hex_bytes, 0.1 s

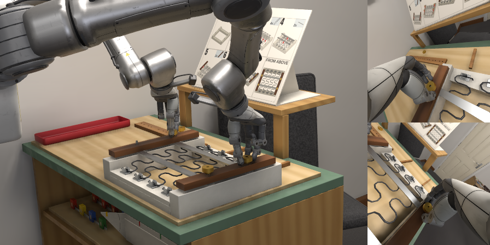R 127 484 1421, 0 100 -2, 62 1 79, 30, tips 15 27 134, 26 74 136, 7 74 135, -11 44 71. L -57 482 1687, 1 100 -1, -3 -1 -100, 30, tips 15 -27 134, 26 -74 135, 7 -73 135, -11 -43 71. Base. Camera 592, -1 26 96, 100 5 0

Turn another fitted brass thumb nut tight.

7F480B7F77F57FF779B588008008008008008008008008008008008008008008067FD7F877EB6D800800800800800800800800800800800800800800800
